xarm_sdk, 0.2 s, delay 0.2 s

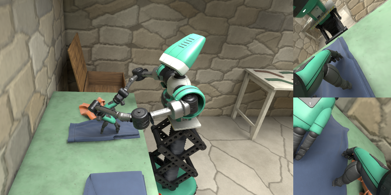R 484 -116 840, -3 0 -100, 100 5 -3, 88, tips 15 -5 125, 21 98 125, 4 98 125, -12 99 122, -28 99 105. L 482 47 837, 2 0 -100, 99 12 3, 89, tips 15 5 124, 21 -99 125, 4 -99 125, -13 -99 122, -27 -99 105. Base. Camera 554 1232 1750, -21 -86 -47, -98 18 11
right.set_servo_cartesian([483.8, -115.6, 839.8, -178.4, -0.1, 92.7])
right.set_gripper_position(780)
right.move_thumb(15.2, -4.8, 124.6)
right.move_index(21.4, 98.2, 125.5)
right.move_middle(4.0, 98.3, 125.3)
right.move_ring(-12.4, 98.7, 121.6)
right.move_little(-27.6, 99.3, 105.0)
left.set_servo_cartesian([482.4, 47.0, 837.3, 178.6, 0.0, 96.7])
left.set_gripper_position(785)
left.move_thumb(15.0, 5.1, 124.4)
left.move_index(21.3, -98.6, 125.3)
left.move_middle(3.8, -98.5, 125.3)
left.move_ring(-12.6, -98.7, 121.7)
left.move_little(-27.5, -98.7, 105.3)
base.move(0.0, 0.0, 0.0)

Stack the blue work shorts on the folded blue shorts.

right.set_servo_cartesian([484.8, -112.0, 823.1, -178.0, -0.4, 92.7])
right.set_gripper_position(778)
right.move_thumb(15.3, -4.7, 124.6)
right.move_middle(4.1, 98.5, 125.3)
right.move_ring(-12.4, 98.9, 121.6)
right.move_little(-27.5, 99.6, 105.4)
left.set_servo_cartesian([482.3, 46.2, 825.4, 177.9, 0.1, 96.2])
left.set_gripper_position(786)
left.move_thumb(15.1, 5.0, 124.4)
left.move_index(21.3, -98.2, 125.2)
left.move_middle(3.8, -98.3, 125.1)
left.move_ring(-12.5, -98.9, 121.7)
left.move_little(-27.4, -98.8, 105.4)
base.move(0.0, 0.1, 0.0)
